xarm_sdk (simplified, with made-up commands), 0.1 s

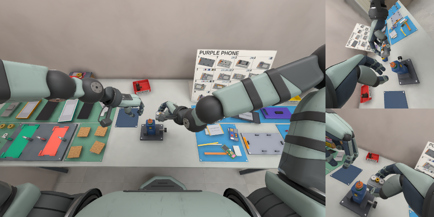R 404 9 171, 3 56 -83, 100 -6 0, 30, tips 13 17 104, 20 60 105, 6 60 105, -8 36 47. L 393 109 199, 0 0 -100, -49 87 0, 12, tips 13 -27 105, 19 -52 106, 5 -51 106, -8 -34 55. Base. Head 0 55. Camera 126 1 621, 57 0 -82, 0 -100 0
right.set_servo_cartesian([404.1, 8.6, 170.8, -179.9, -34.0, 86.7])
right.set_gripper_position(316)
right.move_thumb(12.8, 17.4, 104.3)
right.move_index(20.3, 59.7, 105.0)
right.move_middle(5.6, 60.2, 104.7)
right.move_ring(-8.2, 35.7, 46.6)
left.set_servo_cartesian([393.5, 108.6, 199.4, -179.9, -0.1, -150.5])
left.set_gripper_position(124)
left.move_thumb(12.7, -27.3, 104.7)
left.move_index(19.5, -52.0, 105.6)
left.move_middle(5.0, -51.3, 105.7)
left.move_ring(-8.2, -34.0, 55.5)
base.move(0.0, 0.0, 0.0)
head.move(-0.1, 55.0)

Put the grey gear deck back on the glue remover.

right.set_servo_cartesian([400.9, 42.6, 184.3, -179.8, -34.0, 88.2])
right.set_gripper_position(157)
right.move_thumb(14.0, 27.2, 102.6)
right.move_index(19.0, 53.6, 103.5)
right.move_middle(5.2, 56.6, 103.7)
right.move_ring(-8.2, 35.8, 46.5)
left.set_servo_cartesian([393.7, 108.6, 199.5, -179.9, -0.1, -150.5])
left.move_thumb(13.1, -26.9, 104.4)
left.move_index(19.5, -52.1, 105.6)
left.move_middle(5.0, -51.2, 105.7)
left.move_ring(-8.2, -34.0, 54.8)
head.move(0.0, 55.0)
